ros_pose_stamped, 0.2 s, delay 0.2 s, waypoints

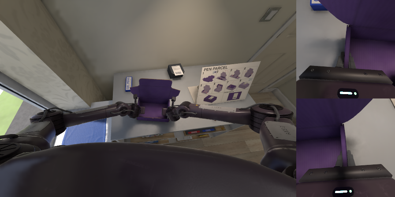R 469 -120 801, 49 -1 -87, -1 -100 0, 10. L 469 105 800, 48 0 -87, 0 -100 0, 9. Base. Camera 122 4 1536, 52 4 -85, 8 -100 0
right_pose: {position: {x: 0.4689, y: -0.1205, z: 0.8009}, orientation: {x: 0.967, y: -0.004, z: 0.255, w: 0.003}}
right_gripper: {position: 0.0097}
left_pose: {position: {x: 0.4687, y: 0.1045, z: 0.8003}, orientation: {x: -0.968, y: 0.001, z: -0.250, w: 0.002}}
left_gripper: {position: 0.0090}
base: {forward: 0.0000, left: 0.0000, turn_left: 0.000}

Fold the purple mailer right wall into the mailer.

right_pose: {position: {x: 0.4705, y: -0.1185, z: 0.8004}, orientation: {x: 0.966, y: -0.006, z: 0.258, w: 0.002}}
right_gripper: {position: 0.0237}
left_pose: {position: {x: 0.4695, y: 0.1043, z: 0.7975}, orientation: {x: -0.966, y: 0.003, z: -0.258, w: 0.001}}
left_gripper: {position: 0.0240}
base: {forward: -0.0001, left: -0.0005, turn_left: 0.000}
